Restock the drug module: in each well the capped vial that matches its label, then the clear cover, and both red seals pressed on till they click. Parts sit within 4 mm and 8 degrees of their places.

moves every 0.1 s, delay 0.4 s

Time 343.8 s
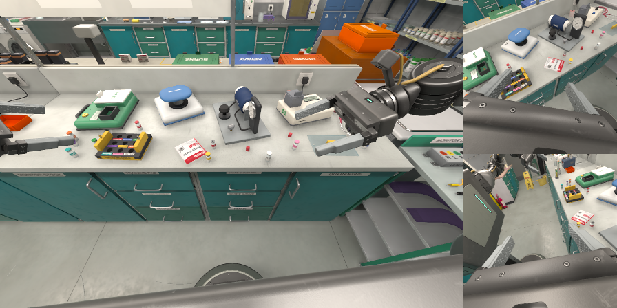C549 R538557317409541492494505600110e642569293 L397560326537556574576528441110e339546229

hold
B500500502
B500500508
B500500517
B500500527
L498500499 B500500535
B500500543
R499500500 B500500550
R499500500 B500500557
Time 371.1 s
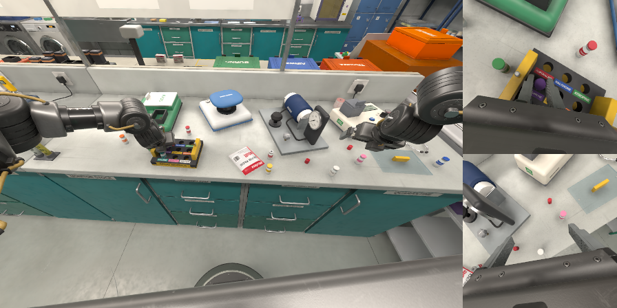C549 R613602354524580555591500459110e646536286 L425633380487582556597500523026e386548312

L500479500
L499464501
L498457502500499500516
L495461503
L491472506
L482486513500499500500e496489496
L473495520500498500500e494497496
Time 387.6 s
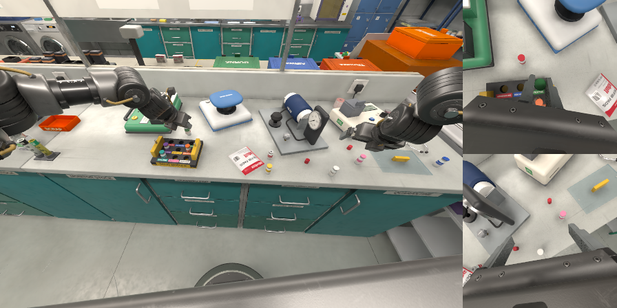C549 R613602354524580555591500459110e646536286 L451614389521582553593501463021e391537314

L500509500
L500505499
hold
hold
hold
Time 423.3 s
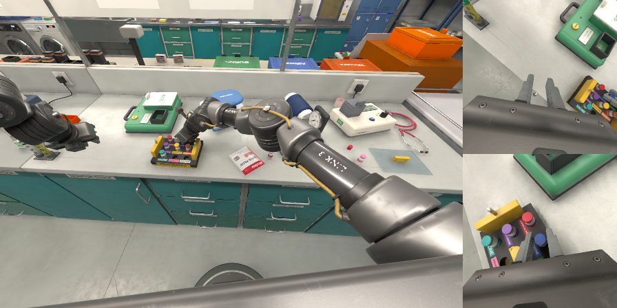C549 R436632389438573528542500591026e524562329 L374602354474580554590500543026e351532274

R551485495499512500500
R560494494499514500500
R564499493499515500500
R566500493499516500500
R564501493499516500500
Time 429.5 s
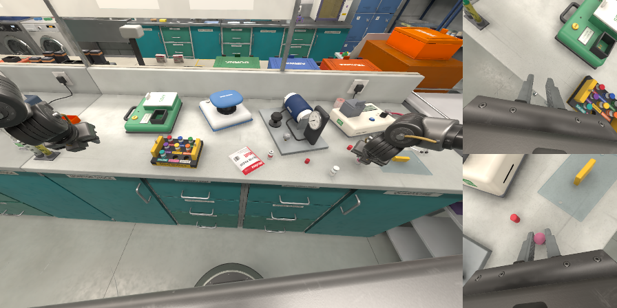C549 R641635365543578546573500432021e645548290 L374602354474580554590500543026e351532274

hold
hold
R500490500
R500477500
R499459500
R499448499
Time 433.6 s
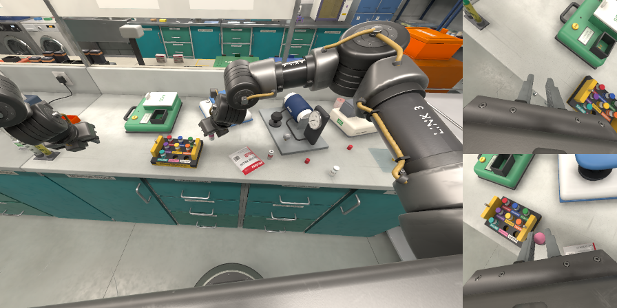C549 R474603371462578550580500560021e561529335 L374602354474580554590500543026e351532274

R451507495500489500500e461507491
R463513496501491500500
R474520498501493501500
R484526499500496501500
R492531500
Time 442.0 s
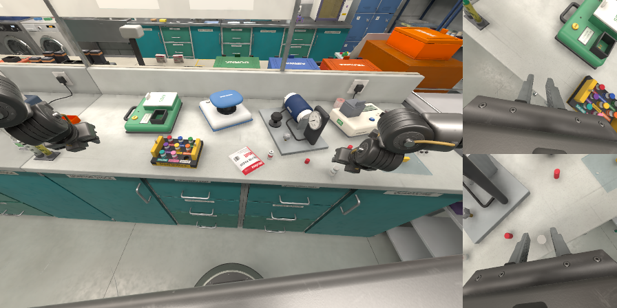C549 R605624349521582554593500463042e643542293 L374602354474580554590500543026e351532274

R501521499e502516500
R501517499e503517498
R500510500
R500504500
hold
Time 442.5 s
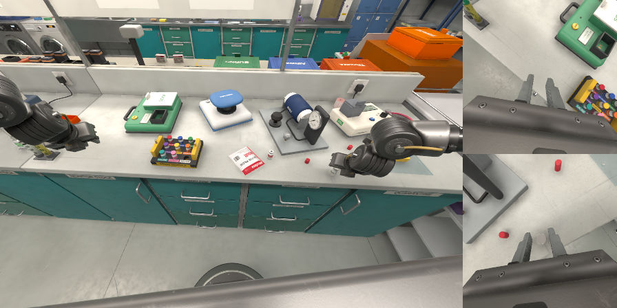C549 R605631349521582553593500463034e642544295 L374602354474580554590500543026e351532273

R500500499500500500481
hold
hold
hold
hold
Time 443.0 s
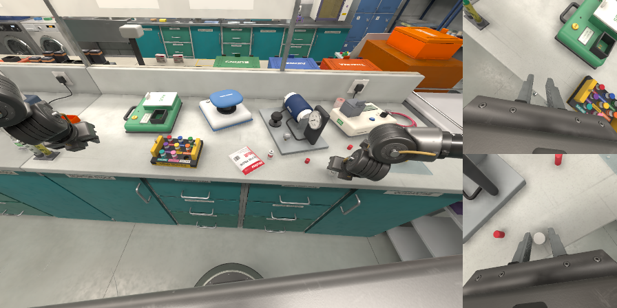C549 R605634349521582553593500463034e643548295 L374601354474580554590500543026e351532273

hold
R500500500500500500493
R500500500500500500504
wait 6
R499500500
hold
hold
hold
R500490500
R500478500
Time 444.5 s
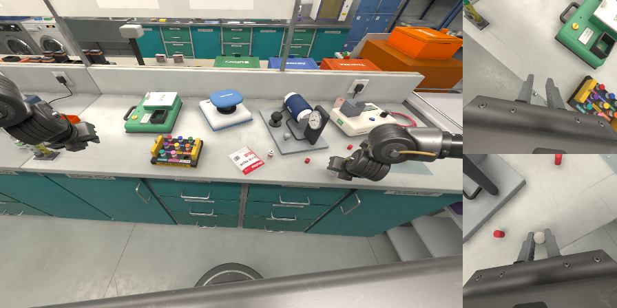C549 R604634349521582553593500463021e643548295 L374601354474580554590500543026e351532274

R499460501
R497448501
R493445503500498500500e497467498
R487452506500496500500e492465503
R479469510500493499500e489472510
R469485513500490500500e485483517
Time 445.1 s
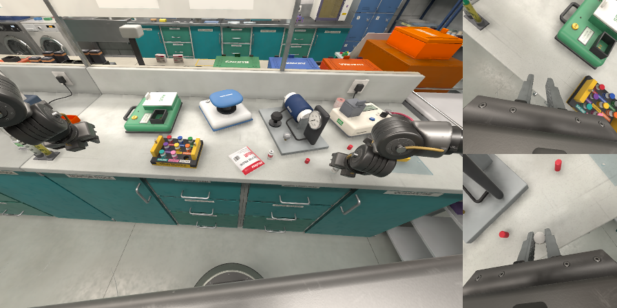C549 R604627349521582554593500464021e643545294 L374601354474580554590500543026e351532273

R456496517500486500500e479490526
R445500518500482500500e473491531
R437500518500480500500
R434500516500479500500
R433499513500479501500
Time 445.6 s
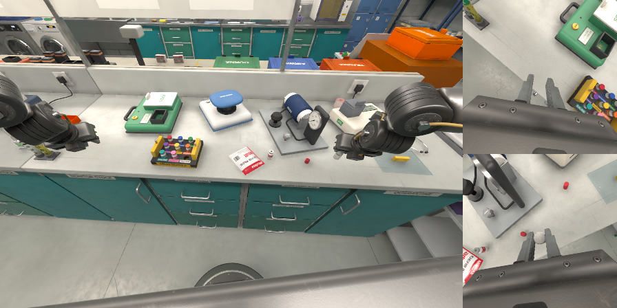C549 R597609353516582555596500471021e639532297 L374602354474580554590500543026e351532274

R434500511500479501500
R434499510500479501500
R433500509500479500500
R433499507500479500500
R433500506500478500500
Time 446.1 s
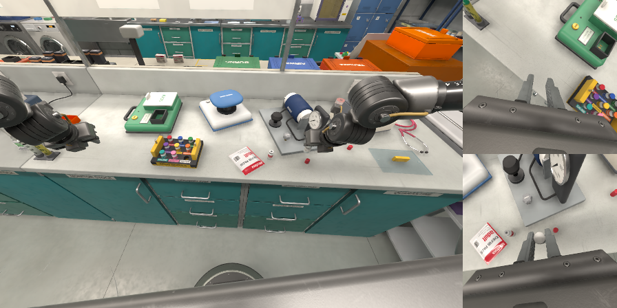C549 R572609360501582557600499499021e625529312 L374602354474580554590500543026e351532274

R434499505500478501500
R434499504500479501500e467504518
R435499503500479501500e464504517
R434500503501478500500e462503516
R434500502500478500500
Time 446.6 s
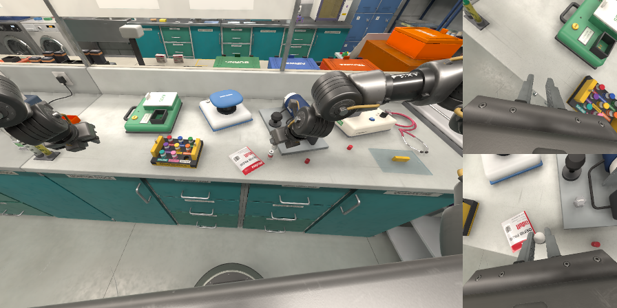C549 R537609364480582553593499536021e608531324 L374602354474580554590500543026e351532274

R433499501500479501500
R435499501500479501500
R435500500500479501500
R436499500501479500500
R435500499501479500500
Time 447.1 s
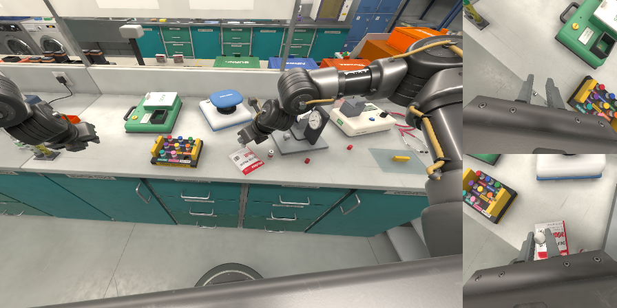C549 R506609366462582543575500566021e590533332 L374602354474580554590500543026e351532274

R435499498500480500500e446503503
R437500498500481501500e446503500
R444503498500483501500
R455508499501486501500
R468516499500490500500
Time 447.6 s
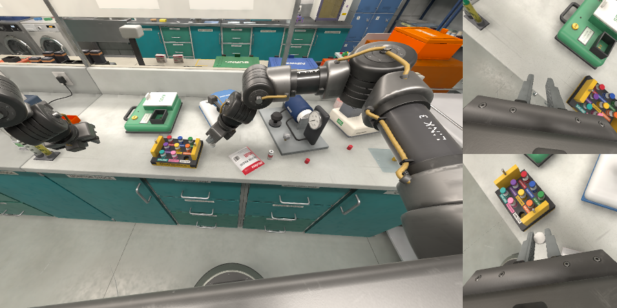C549 R475609366450582528548500588021e568536337 L374602354474580554590500543026e351532274

R479524499500493500500
R489529500
R495530500
R499526500
R500519500
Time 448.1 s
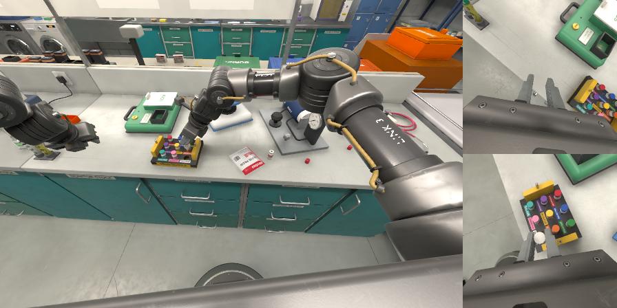C549 R450612365444582513524500597021e546540336 L374602354474580554590500543026e352532274

R500511500
R500506500
hold
hold
hold
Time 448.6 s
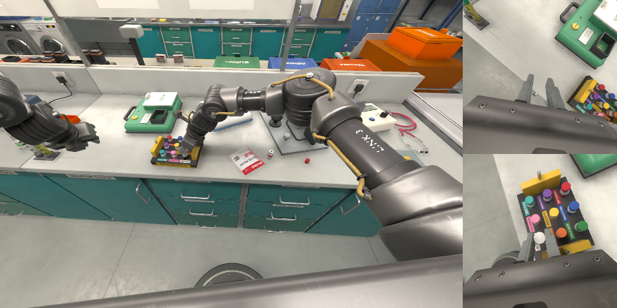C549 R447624365444582512521500598021e542548336 L374602354474580554590500543026e351532273

hold
hold
R501499500
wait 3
R501501500
R501503500
R501506499
R500507499
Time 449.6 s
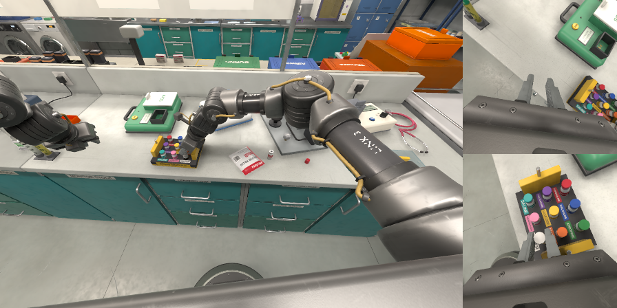C549 R447626365444582512521500598021e542549336 L374602354474580554590500543026e351532274

R500507499
R500506500
R500506500
R500506500
R500506500
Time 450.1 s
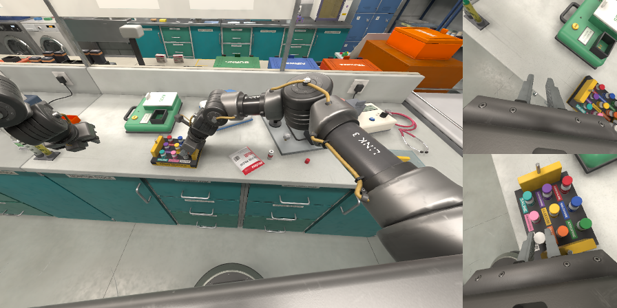C549 R447628365444582512521500598021e542551336 L374602354474580554590500543026e351532274

R501506500
R501506500
R500506500500499500510
R500504500500499500505
hold
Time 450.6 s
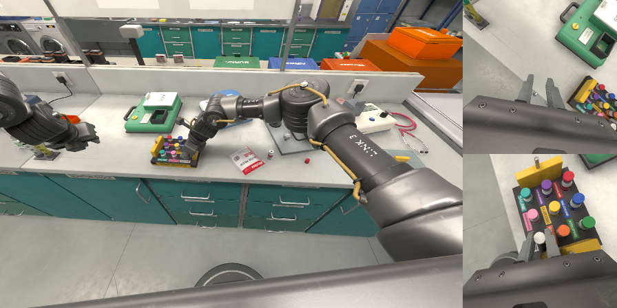C549 R447631365444582512521500598021e541553336 L374602354474580554590500543026e351532274

hold
hold
hold
R500490500
R501478500
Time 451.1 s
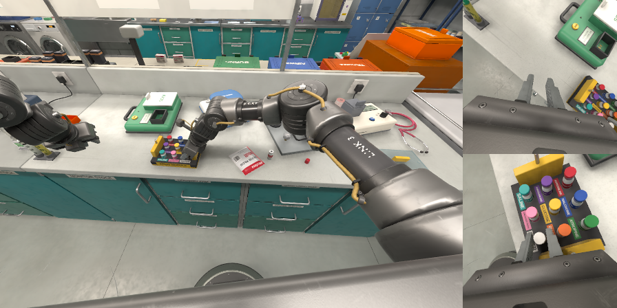C549 R447633365444582511520500598026e541554335 L374602354474580554590500543026e351532274

R504463500500501500500
R510457499500502500500
R523461500500504500500
R537473500500506500540
R551487502499508499540
R559495502499509500540
R564499501499510500540e559492499
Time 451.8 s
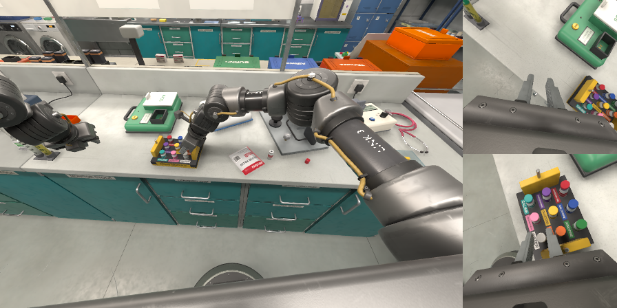C549 R448622365444582512521500598026e544547336 L374602354474580554590500543026e351532274

R564500500499511500540e558494496
R563500500499511499527e555495493
R563500501499511499500e555497490
R564501501500511499500
R564500502500511499500
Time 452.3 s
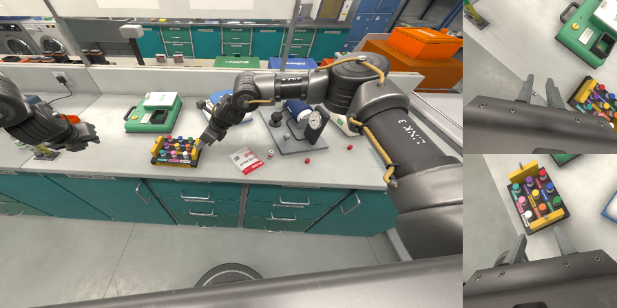C549 R468614365446582518532500595056e567540337 L374602354474580554590500543026e351532273

R564501501499511499500
R564500501499511500500
R564500500499511500500e551500475
R563500501499511500500e548499473
R563500501499511499500e545498471
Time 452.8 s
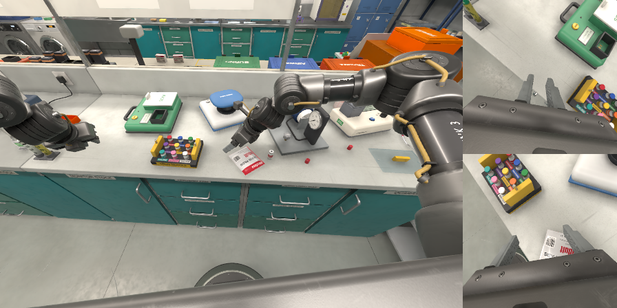C549 R501614366451583528550501587090e593539332 L374602354474580554590500543026e351532273

R564501501499511499500e543501469
R564500501500512499500e541501467
R564500501500512499500
R564500500500512499500
R564500501499511500500
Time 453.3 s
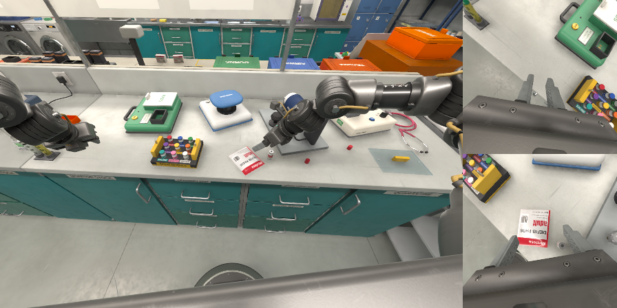C549 R531615367457583535565502576090e616539321 L374602354474580554590500543026e351532274

R564500501499511500500
R565500501499512499500
R564500500499512499500e524505465
R564500501500512499500e521503466
R564501501500512499500
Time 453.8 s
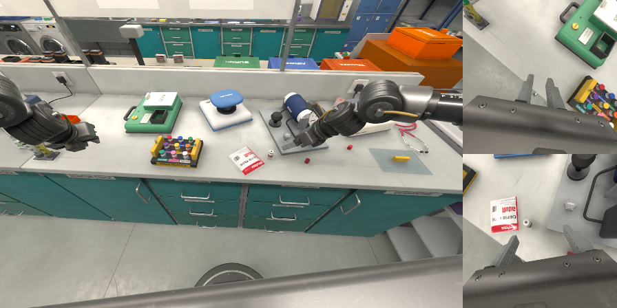C549 R558614367464584542577501564090e635541304 L374602354474580554590500543026e351532274

R565500500500512499500
R565500500499512500500
R564500500499511500500
R564501500499511499500
R564500500500511499500
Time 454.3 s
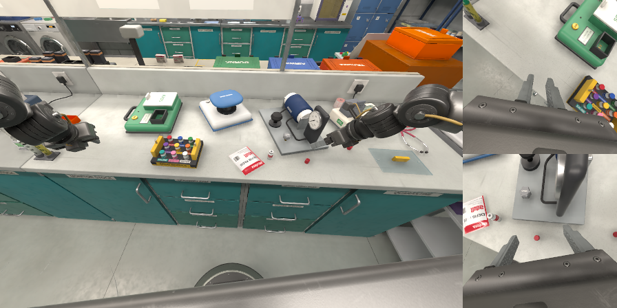C549 R591615368474584547588501547090e647544287 L374602354474580554590500543026e351532274

R563500500500512499500
R564500500500512499500
R564500500499512499500
R564500500499511499500
R564500500500511499500
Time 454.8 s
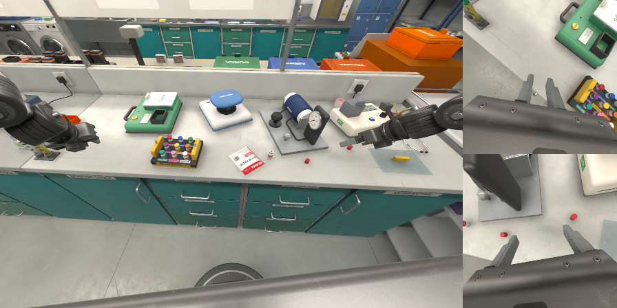C549 R622615368483585550595501530090e652547275 L374602354474580554590500543026e351532274

R564500500500511499500
R564500500500511499500e497496506
R561500500500510499500e495494511
R555502500500509499500
R545506500500508499500
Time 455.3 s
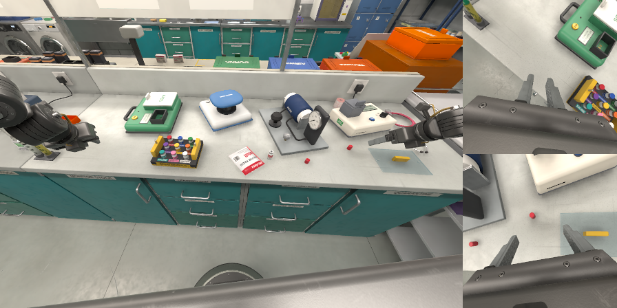C549 R652615368493585552599501511090e654549271 L374602354474580554590500543026e351532274

R535512500499506499500
R527519500499505499500
R518525500500503500500
R511528500
R505524500
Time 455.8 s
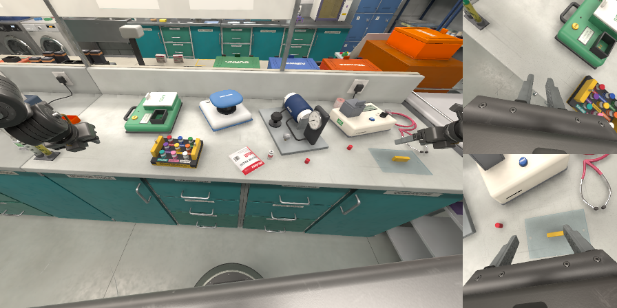C549 R679616368502585552600500496090e652547276 L374602354474580554590500543026e351532274

R502518500
R500510500
R499505500
R499501500
hold
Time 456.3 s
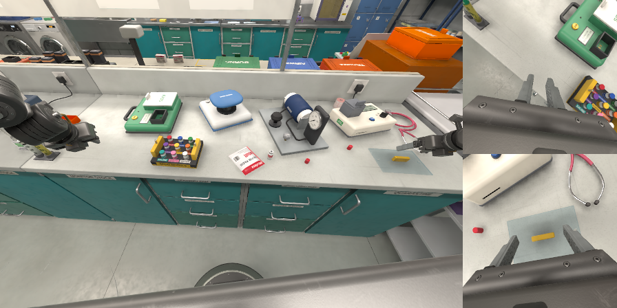C549 R687627368504586551600501491090e650551281 L374602354474580554590500543026e351532274

hold
hold
R500500500
hold
R500504500500500500486
R501510500
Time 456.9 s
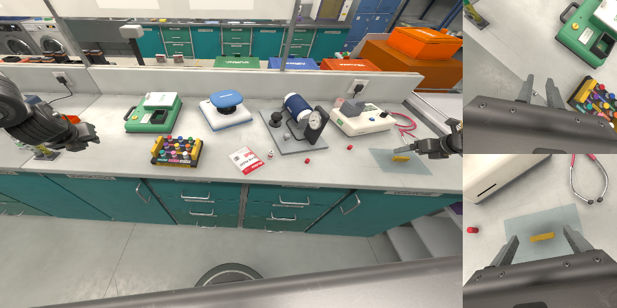C549 R687630368504586551600500491090e650552282 L374602354474580554590500543026e351532274

R501516500
R501519500500499500500
R500519500
R500517500
R500511500
R500506499
hold
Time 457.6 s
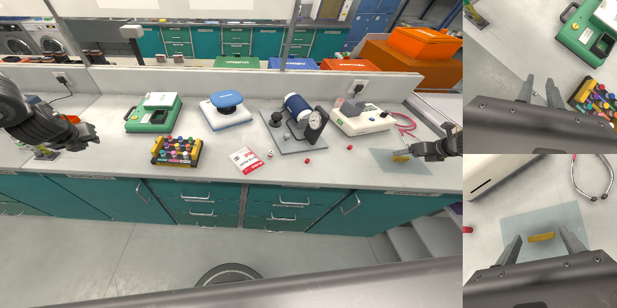C549 R688635368504586551600500492076e649555283 L374602354474580554590500543026e351532274

hold
R500499500500500500474
hold
hold
hold
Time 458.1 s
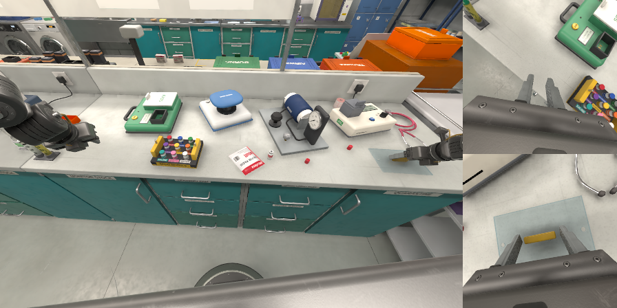C549 R688640368504586551600500492076e648557284 L374602354474580554590500543026e351532274

R500500500
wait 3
R500489500
R500477500
R499458500
R498446498
